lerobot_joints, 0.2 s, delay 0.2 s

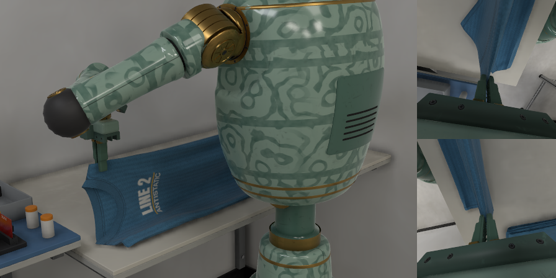R joints 36 60 -44 121 104 -118 -1, 362 -305 182, 0 0 -100, 100 0 0, 4. L joints 36 62 -46 121 103 -116 -3, 361 310 182, 1 0 -100, -100 0 -1, 4. Torso joints 427. Base. Camera -793 1041 614, 70 -66 -27, -69 -72 -2
{"right_j1.pos": 35.5, "right_j2.pos": 60.3, "right_j3.pos": -44.2, "right_j4.pos": 121.3, "right_j5.pos": 104.2, "right_j6.pos": -118.2, "right_j7.pos": -1.4, "right_grip.pos": 4, "left_j1.pos": 36.3, "left_j2.pos": 62.1, "left_j3.pos": -45.8, "left_j4.pos": 121.4, "left_j5.pos": 103.4, "left_j6.pos": -115.6, "left_j7.pos": -3.3, "left_grip.pos": 4, "t1.pos": 427.3, "forward.pos": 0.0, "left.pos": 0.0, "turn_left.pos": 0.0}

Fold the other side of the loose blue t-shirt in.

{"right_j1.pos": 36.7, "right_j2.pos": 67.0, "right_j3.pos": -44.1, "right_j4.pos": 130.6, "right_j5.pos": 110.0, "right_j6.pos": -118.4, "right_j7.pos": 4.3, "right_grip.pos": 5, "left_j1.pos": 37.5, "left_j2.pos": 68.8, "left_j3.pos": -45.4, "left_j4.pos": 130.7, "left_j5.pos": 109.1, "left_j6.pos": -115.9, "left_j7.pos": 2.1, "left_grip.pos": 0, "t1.pos": 427.4, "forward.pos": 0.0, "left.pos": -0.1, "turn_left.pos": 0.0}
